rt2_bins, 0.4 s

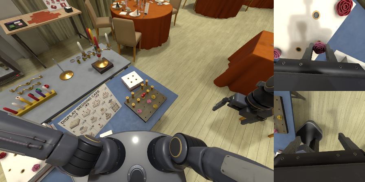R 198 -436 381, 0 0 -100, -57 -82 0, 110. L 171 612 105, 0 0 -100, 96 -27 0, 34. Base. Head -1 56. Camera 42 -1 829, 56 -2 -83, -3 -100 0

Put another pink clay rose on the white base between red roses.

0 128 128 128 128 128 128 0 128 128 114 128 128 128 190 128 128 128 128 128
